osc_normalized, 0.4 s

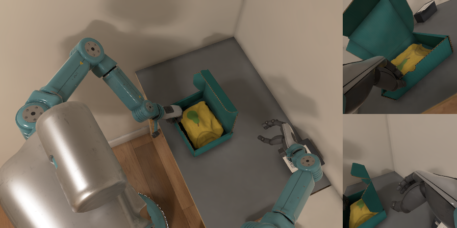R 624 -191 220, -22 70 -68, 94 35 5, 33, tips 15 23 124, 21 71 125, 4 71 125. L 472 114 56, 10 -3 -99, -96 26 -10, 0, tips 15 -42 124, 21 -55 125, 4 -55 125. Base. Camera 89 -273 1254, 30 32 -90, 73 -68 0

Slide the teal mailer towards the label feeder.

[0.000, 0.000, 0.000, 0.000, 0.000, 0.000, 0.31, 0.000, 0.000, 0.000, 0.000, 0.000, 0.000, 0.000, 0.000, 0.000, -0.062, -0.142, -0.002, -0.003, -0.001, 0.146, 1.00, 0.000, 0.000, 0.000, 0.000, 0.000, 0.000, 0.000, 0.000, 0.000, 0.000, 0.000, 0.000]
